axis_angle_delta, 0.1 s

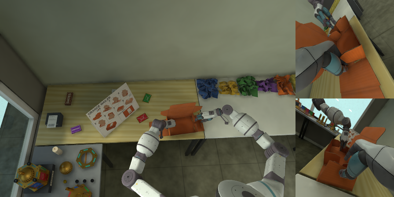R 726 -153 882, 7 42 -90, 17 89 43, 27, tips 22 24 153, 22 90 155, 9 54 93. L 761 111 825, 33 4 -94, -9 100 1, 0, tips 19 -48 152, 25 -64 155, 9 -56 77. Base. Camera 130 401 2578, 47 -8 -88, -20 -98 -1

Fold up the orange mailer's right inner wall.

right position: 0.2 -1.0 0.1; rotation: 1.00 -0.03 0.00 2.2; gripper: 3.8; thumb: 0.0 -1.0 0.0; index: 0.0 0.8 0.0; middle: 0.0 0.0 0.0
left position: 0.0 0.1 -1.5; rotation: 0.21 0.96 -0.20 1.0; thumb: 0.6 -2.8 -1.2; index: 0.6 2.9 -1.4; middle: 0.0 0.1 0.1
base: 0.0 0.0 0.0
